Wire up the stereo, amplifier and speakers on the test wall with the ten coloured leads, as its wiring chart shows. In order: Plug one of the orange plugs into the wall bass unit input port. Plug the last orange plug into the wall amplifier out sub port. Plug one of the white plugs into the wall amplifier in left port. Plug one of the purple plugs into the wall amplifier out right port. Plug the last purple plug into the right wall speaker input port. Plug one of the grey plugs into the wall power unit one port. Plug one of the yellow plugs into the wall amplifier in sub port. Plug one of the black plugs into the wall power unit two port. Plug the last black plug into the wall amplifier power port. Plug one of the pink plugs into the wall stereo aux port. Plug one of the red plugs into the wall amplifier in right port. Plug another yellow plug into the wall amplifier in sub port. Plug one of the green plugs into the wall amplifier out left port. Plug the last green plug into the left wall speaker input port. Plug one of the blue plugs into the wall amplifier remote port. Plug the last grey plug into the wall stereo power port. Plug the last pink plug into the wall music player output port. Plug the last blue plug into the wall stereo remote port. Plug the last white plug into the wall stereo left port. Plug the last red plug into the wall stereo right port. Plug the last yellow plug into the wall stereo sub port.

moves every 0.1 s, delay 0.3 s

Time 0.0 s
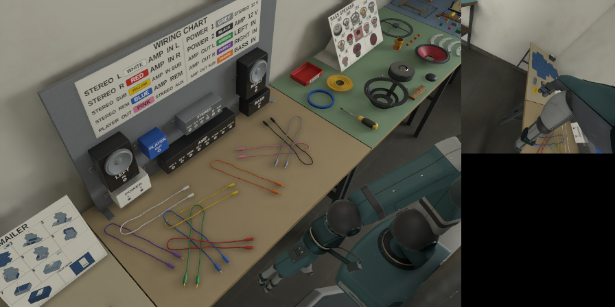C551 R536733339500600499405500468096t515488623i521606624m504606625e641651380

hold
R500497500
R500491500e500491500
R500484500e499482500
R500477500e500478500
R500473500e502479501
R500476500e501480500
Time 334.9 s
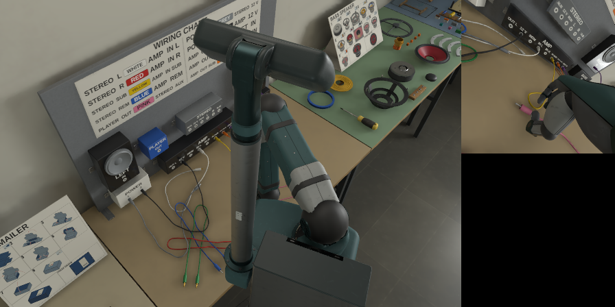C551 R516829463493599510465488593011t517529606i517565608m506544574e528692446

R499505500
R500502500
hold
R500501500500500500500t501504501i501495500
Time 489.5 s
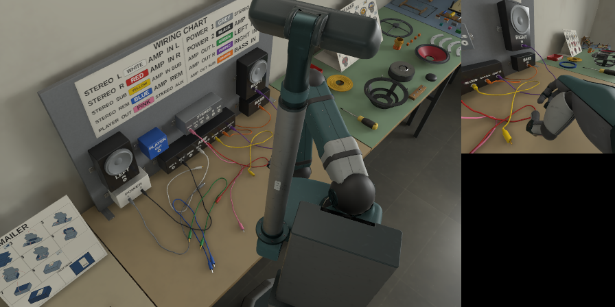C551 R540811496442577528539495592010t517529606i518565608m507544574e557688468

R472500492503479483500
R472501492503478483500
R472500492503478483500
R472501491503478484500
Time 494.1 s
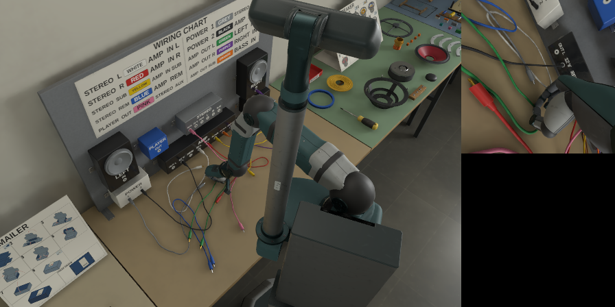C551 R486834487512597523411500545000t517538607i519552608m507544574e522697450

R505458507501496494500m500500497
R505451509500495494500m500500497
R506446509500495493500t500506497i500495497m500500497
R505444508500493492500m500500497
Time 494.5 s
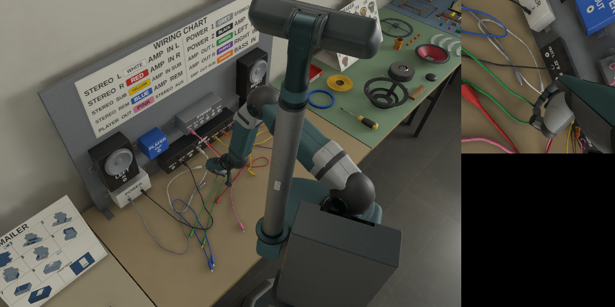C551 R487822489514596524410503544000t517538607i519551608m507544572e525686449

R504443507500491491500t501507496i501494496m500500497
R502443504500488489500t501508496i501493496m500500497
R500442501499486488500m500500497
R498442499499484488500m500500497
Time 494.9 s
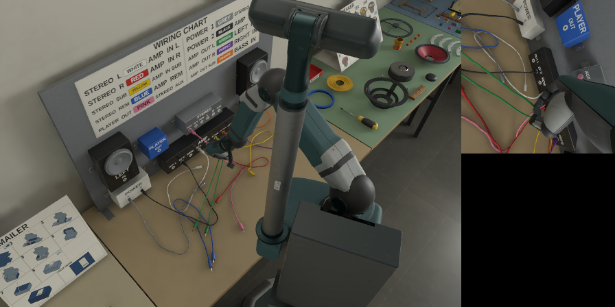C551 R489800493522594526407512536000t517538607i519551608m507544568e532667443

R498442498499483488500
R498442497499483488500m500501498
R498443497498482488500
R498443498498482488500
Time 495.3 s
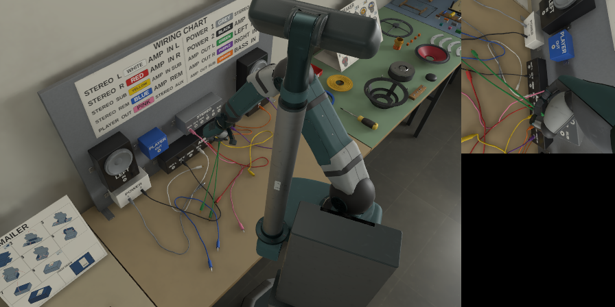C551 R490775494531590532405527516000t517538607i519551608m507544565e540651433

R502444497498482489500
R517452496497482488500
R533463494496482488500
R546480494496486489500
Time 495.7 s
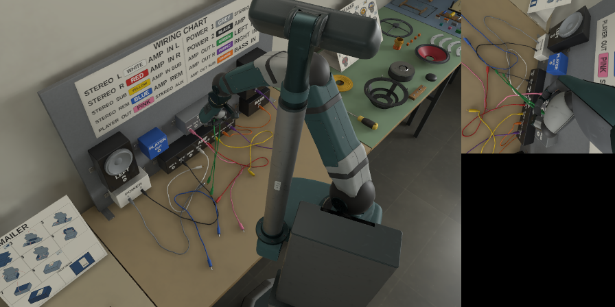C551 R489749493536584540410543490000t517539607i519551608m507545563e546643425

R554495495495490491500
R557502495495493492500
R555504495495494493500
R552504495495495494500
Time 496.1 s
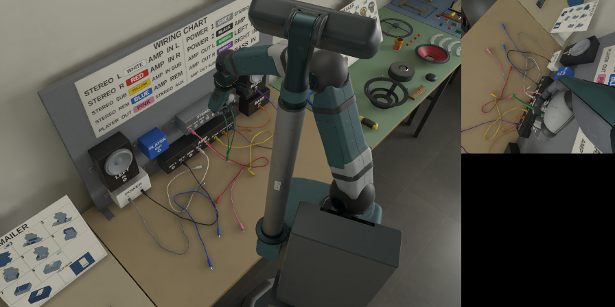C551 R502733490539580546424556467000t517539607i519551608m507545563e554637419

R547503496495496495500
R541503497495497496500
R536503497496498497500
R530503497496498497500
